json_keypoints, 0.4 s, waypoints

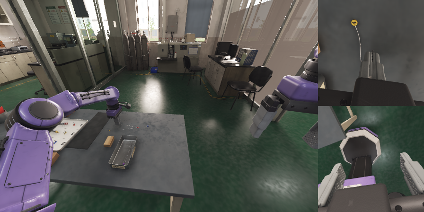R 379 -192 343, 0 0 -100, 0 -100 0, 94. L 600 431 39, 0 0 -100, 100 9 0, 0. Base. Camera 137 24 532, 81 23 -54, 27 -96 0
{"right": {"points": [378.6, -191.6, 463.3, 378.5, -134.6, 343.2, 378.7, -248.6, 343.3]}, "left": {"points": [600.2, 431.4, 159.0, 610.3, 432.2, 39.0, 590.3, 430.4, 39.0]}, "base": [0.0, 0.0, 0.000]}

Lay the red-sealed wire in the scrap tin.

{"right": {"points": [378.0, -191.9, 463.3, 378.0, -134.9, 343.3, 378.2, -248.9, 343.3]}, "left": {"points": [579.1, 408.1, 203.1, 591.1, 405.9, 83.2, 568.3, 409.9, 83.0]}, "base": [-0.1, 0.0, 0.000]}
